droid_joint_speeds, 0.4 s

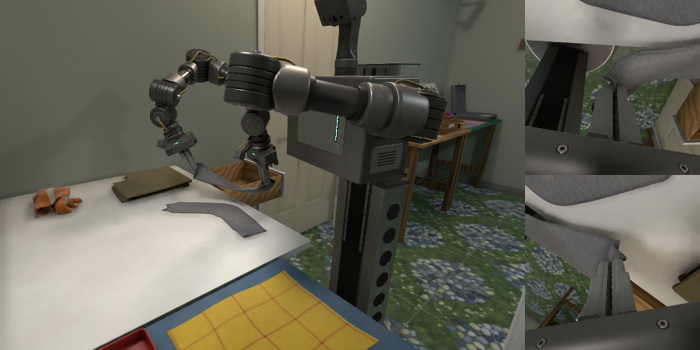R joints 119 44 -133 105 -73 37 -95, 421 -362 906, -39 12 -91, 76 -52 -39, 2. L joints 102 -12 -93 117 -64 13 45, 255 -102 908, -23 -14 -96, 7 -99 13, 3. Torso joints 657. Base. Camera 686 685 1235, -45 -83 -33, -88 47 0

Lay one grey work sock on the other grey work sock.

[-0.32, -0.06, 0.21, 0.02, 0.23, -0.65, 0.15, 0.96, -0.10, -0.01, -0.33, -0.04, -0.09, -0.31, -0.13, 0.97, 0.002, 0.000, 0.000, 0.000]
